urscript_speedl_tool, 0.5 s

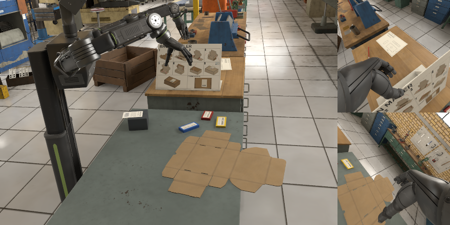R 12 417 1355, 0 100 0, 100 0 3, 81, tips 13 -10 103, 18 89 104, 3 90 105, -11 90 102, -24 88 86. L 85 493 2169, 20 85 -49, -34 -41 -85, 40, tips 12 -13 105, 17 -66 105, 3 -65 105, -11 -66 102, -23 -68 92. Base. Camera 900, -3 43 90, 100 6 0

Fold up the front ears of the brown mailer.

speedl(in_tool([0.006, -0.002, -0.002, 0.00, -0.01, 0.00]), a=5) # right
rq_move(0) # right
set_thumb([0.000, 0.000, 0.000]) # right
set_index([0.000, 0.000, 0.000]) # right
set_middle([0.000, 0.000, 0.000]) # right
set_ring([0.000, 0.000, 0.000]) # right
set_little([0.000, 0.000, 0.000]) # right
speedl(in_tool([-0.005, -0.004, -0.002, 0.00, 0.00, 0.00]), a=5) # left
rq_move(128) # left
set_thumb([0.000, 0.000, 0.000]) # left
set_index([0.000, 0.000, 0.000]) # left
set_middle([0.000, 0.000, 0.000]) # left
set_ring([0.000, 0.000, 0.000]) # left
set_little([0.000, 0.000, 0.000]) # left
set_base([0.029, -0.042, -0.130])
